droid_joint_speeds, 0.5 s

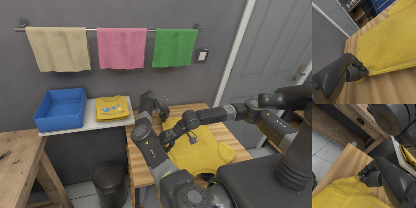R joints 94 8 -97 94 85 -46 4, 403 158 63, 1 0 -100, 10 99 0, 0, tips 15 41 125, 24 51 126, 4 51 126, -12 47 122, -28 49 110. L joints 81 12 -62 33 97 -74 -68, 657 91 38, 1 -3 -100, -17 98 -3, 0, tips 13 -43 125, 22 -46 124, 4 -53 127, -13 -47 122, -27 -49 109. Torso joints 232. Base. Camera -87 374 731, 78 -24 -58, -25 -97 6

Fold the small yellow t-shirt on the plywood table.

[0.06, 0.10, 0.02, 0.10, 0.06, -0.02, -0.01, 1.00, 0.000, 0.000, 0.000, 0.000, 0.000, 0.000, 0.000, 0.000, 0.000, 0.000, 0.000, 0.000, 0.000, 0.000, 0.000, -0.02, 0.03, 0.00, 0.12, -0.02, 0.04, 0.07, 1.00, 0.000, 0.000, 0.000, 0.000, 0.000, 0.000, 0.000, 0.000, 0.000, 0.000, 0.000, 0.000, 0.000, 0.000, 0.000, 0.005, 0.000, 0.000, 0.000]
